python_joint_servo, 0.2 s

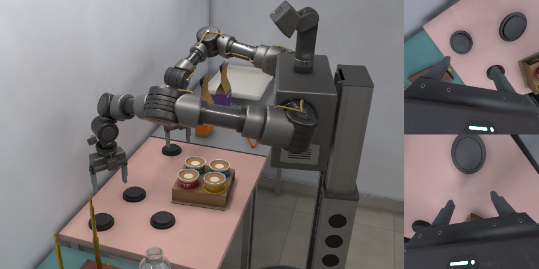R joints 98 30 -118 102 -66 2 31, 513 -237 94, 0 0 -100, -76 -65 0, 84. L joints 103 9 -128 59 -65 29 -88, 660 200 157, 0 0 -100, -76 -65 0, 94. Torso joints 733. Base. Camera 162 1472 1058, 13 -87 -47, -99 -15 1
right.servo_j([1.716, 0.523, -2.051, 1.789, -1.149, 0.041, 0.542])
right.gripper.move(0.084)
left.servo_j([1.798, 0.160, -2.232, 1.029, -1.130, 0.504, -1.531])
left.gripper.move(0.094)
torso.move(0.733)
base.move(0.000, 0.000, 0.000)

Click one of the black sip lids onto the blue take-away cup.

right.servo_j([1.687, 0.564, -2.102, 1.650, -1.098, 0.059, 0.374])
left.servo_j([1.795, 0.161, -2.232, 1.030, -1.128, 0.502, -1.531])
torso.move(0.735)
